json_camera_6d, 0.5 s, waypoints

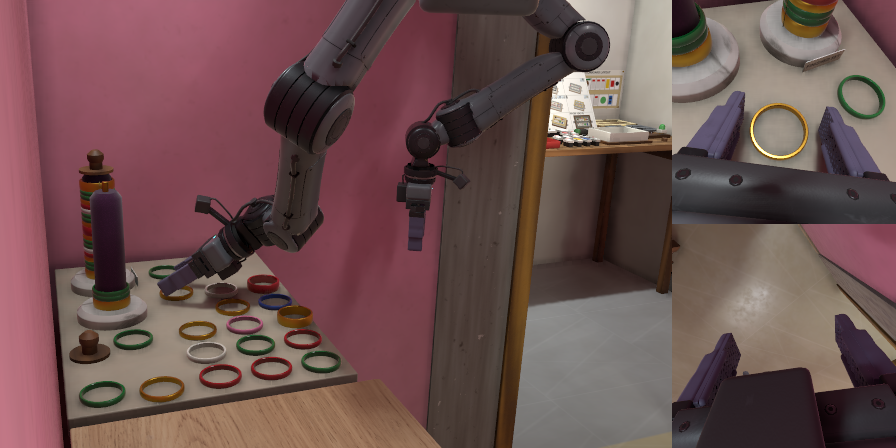R 170 28 1589, -3 96 29, 16 -28 95, 94. L -285 96 1338, -83 49 28, 15 -28 95, 72. Base. Camera 519, 3 -96 -29
{"right": {"position": [0.170, 0.028, 1.589], "rotation": [-0.987, -0.074, 0.140, 0.155, -0.281, 0.947], "gripper": 0.094}, "left": {"position": [-0.285, 0.096, 1.338], "rotation": [-0.543, -0.824, -0.160, 0.151, -0.283, 0.947], "gripper": 0.072}, "base": [0.000, 0.000, 0.000]}

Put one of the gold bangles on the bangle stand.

{"right": {"position": [0.170, 0.028, 1.589], "rotation": [-0.987, -0.075, 0.140, 0.155, -0.281, 0.947], "gripper": 0.094}, "left": {"position": [-0.286, 0.108, 1.341], "rotation": [-0.542, -0.826, -0.154, 0.150, -0.276, 0.949], "gripper": 0.054}, "base": [0.000, 0.000, 0.000]}
